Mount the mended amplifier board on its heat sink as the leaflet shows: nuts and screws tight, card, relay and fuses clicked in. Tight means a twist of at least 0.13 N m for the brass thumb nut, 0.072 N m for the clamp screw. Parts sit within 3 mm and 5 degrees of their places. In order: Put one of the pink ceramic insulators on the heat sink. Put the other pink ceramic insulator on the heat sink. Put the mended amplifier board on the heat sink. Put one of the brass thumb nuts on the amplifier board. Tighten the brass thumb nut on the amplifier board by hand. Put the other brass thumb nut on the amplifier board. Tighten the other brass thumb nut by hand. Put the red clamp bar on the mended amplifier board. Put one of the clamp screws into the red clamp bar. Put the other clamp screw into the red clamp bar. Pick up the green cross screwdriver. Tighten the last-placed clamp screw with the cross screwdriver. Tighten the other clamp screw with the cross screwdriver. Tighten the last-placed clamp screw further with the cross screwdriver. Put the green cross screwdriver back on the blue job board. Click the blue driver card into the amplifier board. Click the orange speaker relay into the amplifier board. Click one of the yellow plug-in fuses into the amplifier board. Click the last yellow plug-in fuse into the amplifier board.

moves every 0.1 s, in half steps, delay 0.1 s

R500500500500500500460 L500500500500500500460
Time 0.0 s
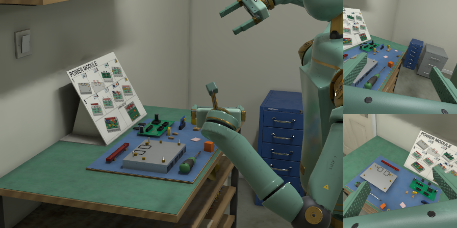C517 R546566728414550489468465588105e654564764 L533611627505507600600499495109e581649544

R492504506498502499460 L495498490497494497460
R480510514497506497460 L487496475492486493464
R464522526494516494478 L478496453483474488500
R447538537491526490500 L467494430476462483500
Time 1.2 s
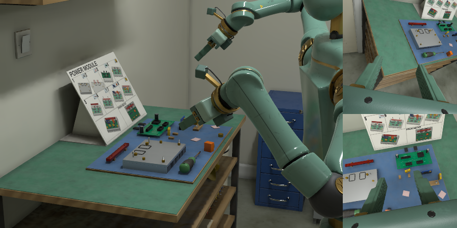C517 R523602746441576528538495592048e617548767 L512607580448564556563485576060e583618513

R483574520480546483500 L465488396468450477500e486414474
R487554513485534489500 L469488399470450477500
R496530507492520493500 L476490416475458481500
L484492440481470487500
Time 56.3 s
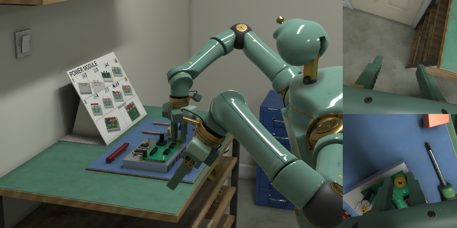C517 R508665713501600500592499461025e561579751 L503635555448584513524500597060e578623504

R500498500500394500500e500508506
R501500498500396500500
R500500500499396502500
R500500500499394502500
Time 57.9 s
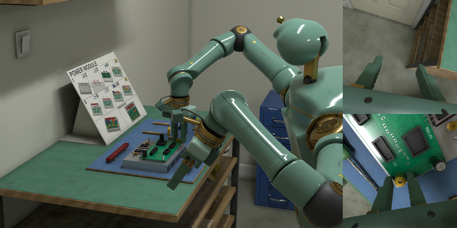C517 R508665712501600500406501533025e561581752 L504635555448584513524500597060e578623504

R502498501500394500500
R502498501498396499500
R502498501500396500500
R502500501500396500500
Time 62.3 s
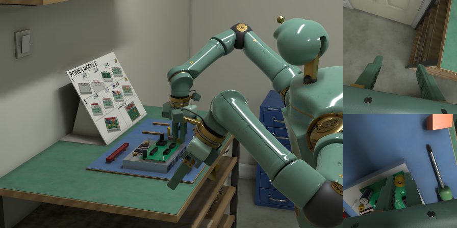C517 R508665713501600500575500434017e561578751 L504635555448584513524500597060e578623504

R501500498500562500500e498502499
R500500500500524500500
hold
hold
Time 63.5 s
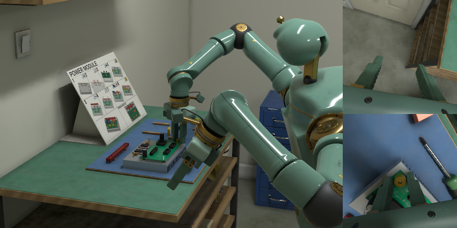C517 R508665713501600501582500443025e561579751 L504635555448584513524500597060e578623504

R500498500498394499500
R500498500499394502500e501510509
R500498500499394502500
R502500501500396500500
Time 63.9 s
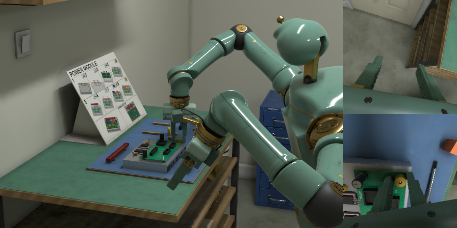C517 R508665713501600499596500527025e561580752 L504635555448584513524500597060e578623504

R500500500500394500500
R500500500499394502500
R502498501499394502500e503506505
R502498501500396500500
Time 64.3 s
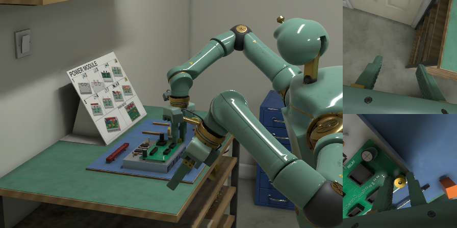C517 R508665713501600499557500582025e561580752 L504635555448584513524500597060e578623504

R500498500500396500500
R501498498500396500500
R503500499500394500500e499506504
R502500501500394500500
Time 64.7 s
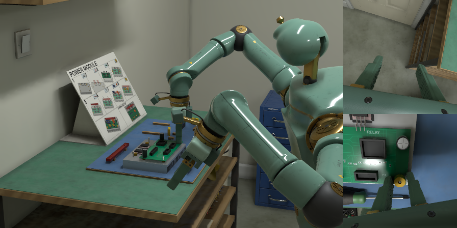C517 R508665713502600500474501597025e561581752 L504635555448584513524500597060e578623504

R500500500499394502500
R501498498499394502500
R503498499500394500500
R502498501500396500500e499504502
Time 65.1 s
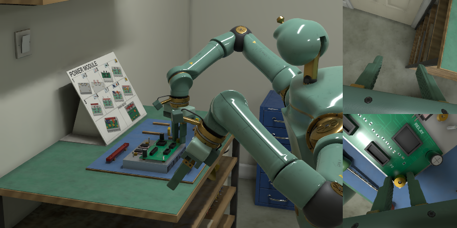C517 R508665713501600500419501558025e561581752 L504635555448584513524500597060e578623504

R500498500500396500500
R500498500500396500500
R502498501500396500500
R502500501500396500500e501506504
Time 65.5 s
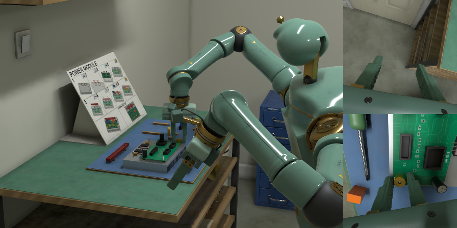C517 R508665713501600500403501476025e561581752 L504635555448584513524500597060e578623504

R502500501500396500500
R502498501500396500500
R502498501500394500500
R502500501501394498500
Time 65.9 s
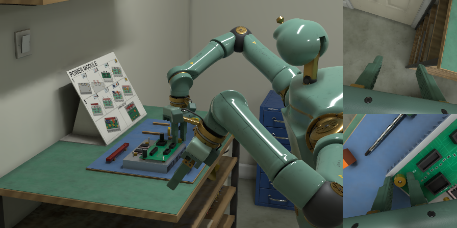C517 R508665713501600500439501420025e561582753 L504635555448584513524500597060e578623504

R500500500501418498500
R500498500500462500500
R502498501500490500500
hold
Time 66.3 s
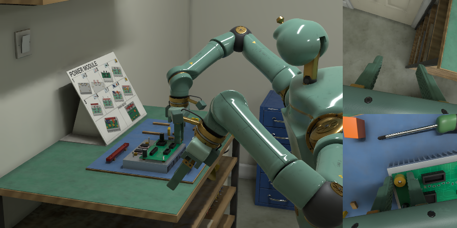C517 R508665713502600501473501404025e561581753 L504635555448584513524500597060e578623504

hold
R500500500500502500484
hold
hold
hold
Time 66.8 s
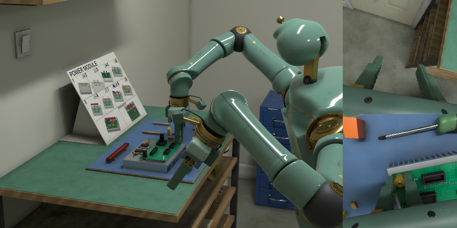C517 R508665713502600501472501404017e560581752 L504635555448584513524500597060e578623504

R500498500500524500500e501504504
R501498498500566500500
R501498498499598502500
R501498498499608502500e501504503
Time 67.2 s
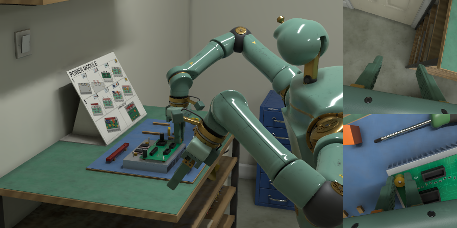C517 R508665713501600500436501423017e560582753 L504635555448584513524500597060e578623504

R502498501500608500500
R503498499500610500500
R501498498500610500500
R501498498500610500500
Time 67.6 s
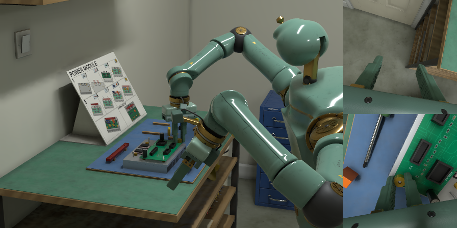C517 R508665713501600500401501484017e561582753 L504635555448584513524500597060e578623504

R501498498500608500500e499504502
R501500498500608500500
R503500499500610500500
R502500501500610500500
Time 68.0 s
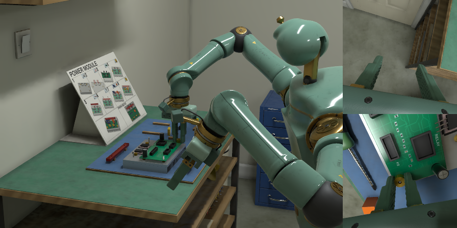C517 R508665713501600500420501560017e561582753 L504635555448584513524500597060e578623504

R500500500500610500500
R500500500500610500500e500500500
R500500500500610500500
R502500501500612500500
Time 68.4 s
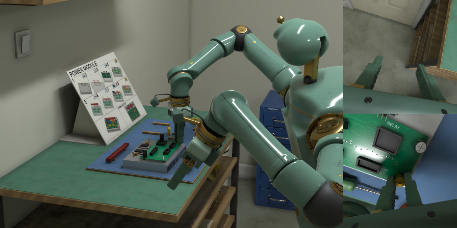C517 R508665713501600500498500600017e561581753 L504635555448584513524500597060e578623504

R502500501498610499500e500500500
R502500501498610499500
R503500499498610499500
R503500499500612500500e500500500
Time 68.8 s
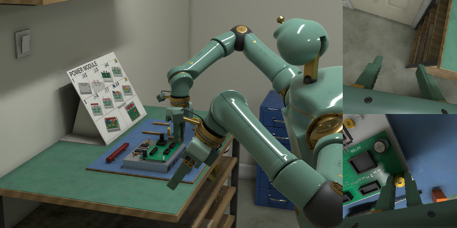C517 R508665713500600499564500577017e561580752 L504635555448584513524500597060e578623504

R503500499501610498500
R503500499499610497500
R503500499500588500500
R501500498500546500500
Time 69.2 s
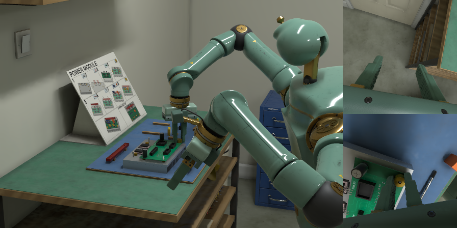C517 R508665713500600500600500509017e561579752 L504635555448584513524500597060e578623504

hold
hold
R502500501500502500510
R502500501500502500506
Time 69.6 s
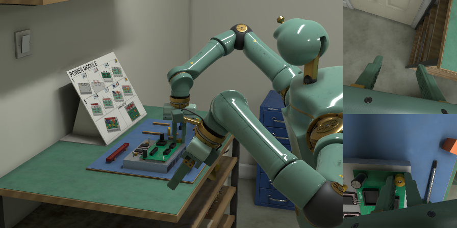C517 R508665713500600500600500498022e561579751 L504635555448584513524500597060e578623504

hold
hold
R500494500
R502480501500498500500
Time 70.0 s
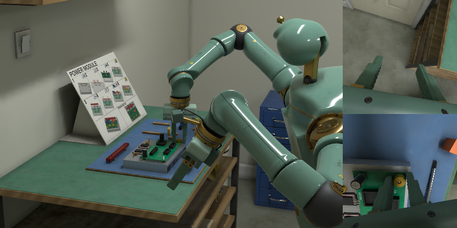C517 R508665713500600500600500497023e561579751 L504635555448584513524500597060e578623504

R506466506500494500500
R528472530500474500500
R552486560500452500512e566512554
R566500579500438500500
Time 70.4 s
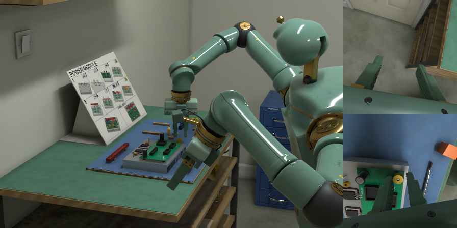C517 R514660719500600500599500516028e569579757 L503635555448584513524500597060e578623504

R572506587500432500500
R574510588502430501500
R576510587503430499500
R573512584503432499500e598538535
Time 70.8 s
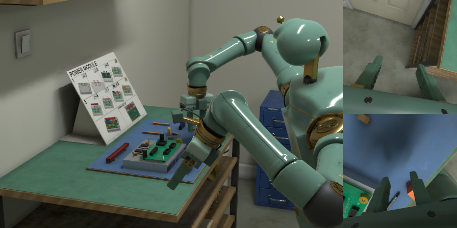C517 R527661735499600499583501556035e591588770 L503635555448584513524500597060e578623504

R571512579503434499500e591504512
R571510579503436499500e585472493
R571508579503438499500
R553516562503452499500
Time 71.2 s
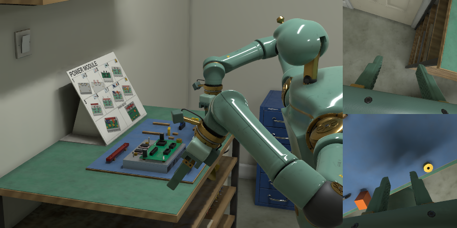C517 R543664753499600498542502591035e610585770 L504635555448584513524500597060e578623504

R532524538503472499500
R513520517503488499500
R506506506503496499500
hold
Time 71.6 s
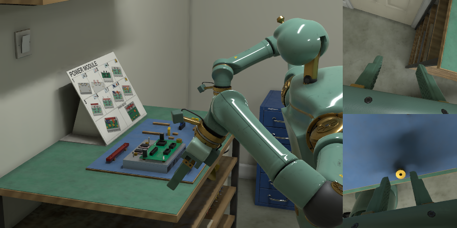C517 R547668758500600499529501596035e613584770 L504635555448584513524500597060e578623504

hold
R500510500
R501520498
R503524499
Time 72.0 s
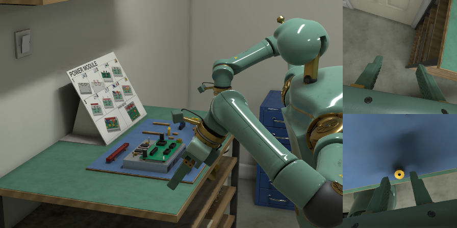C517 R547670758500600499529501596035e612585770 L504635555448584513524500597060e578623504

R502522501
R500520500
R500518500
R500510500
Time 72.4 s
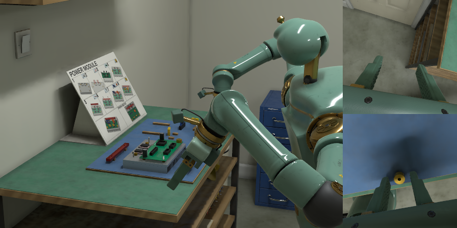C517 R547674758500600499529501596035e611587771 L504635555448584513524500597060e578623504

hold
hold
R502500501500500500474
hold
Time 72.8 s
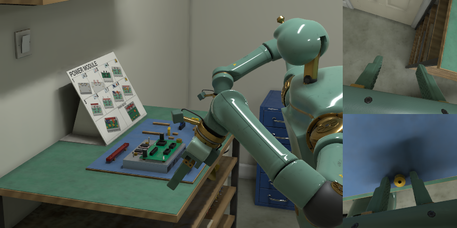C517 R547675758500600499529501596035e611587771 L504635555448584513524500597060e578623504

hold
hold
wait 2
Re507512504
Re511532510
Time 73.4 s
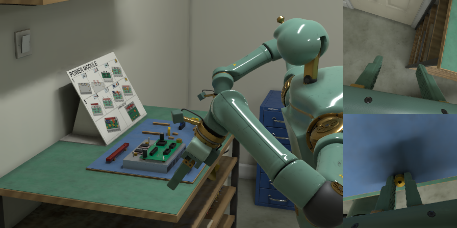C517 R547675758500600499529501596017e611588772 L504635555448584513524500597060e578623504

Re515542513
Re512550515
Re513546513
R502500501e509542510
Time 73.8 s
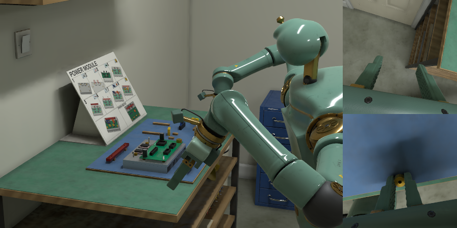C517 R547675758500600499529501596017e614598774 L504634555448584513524500597060e578623504

R503500499501502498500e510536508
Re506536506
R502500501e503536505
Re507530504
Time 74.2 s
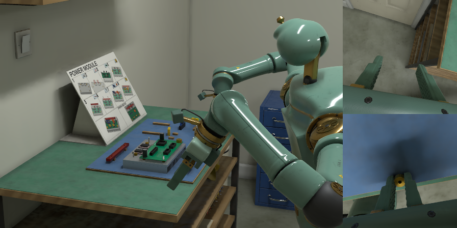C517 R547675758501600499530500595017e616605776 L503635555448584513524500597060e578623504

Re503528503
Re503528503
R501490498
R501472498500498500500
